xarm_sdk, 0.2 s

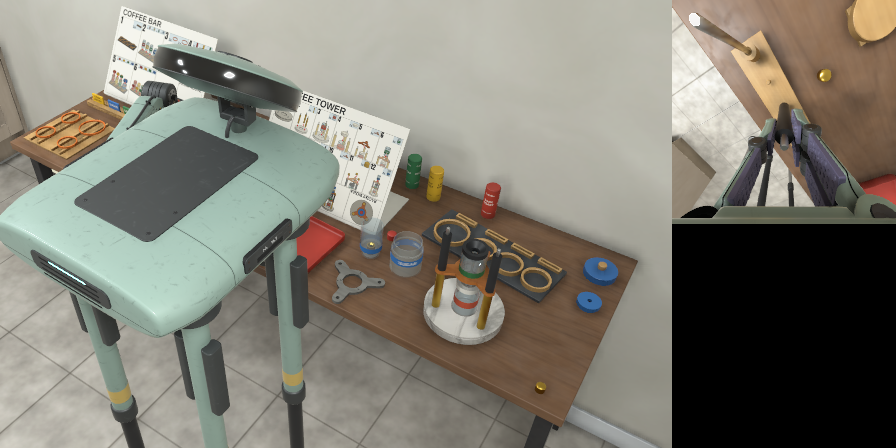R 407 485 104, 0 -1 -100, 87 -50 0, 18. Base. Camera -608 -697 1253, 63 40 -66, 55 -83 2
arm.set_servo_cartesian([406.5, 485.0, 104.4, -180.0, 0.4, 60.3])
arm.set_gripper_position(127)
base.move(0.0, 0.0, 0.0)

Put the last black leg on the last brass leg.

arm.set_servo_cartesian([406.5, 485.0, 120.5, -180.0, 0.3, 60.2])
arm.set_gripper_position(86)
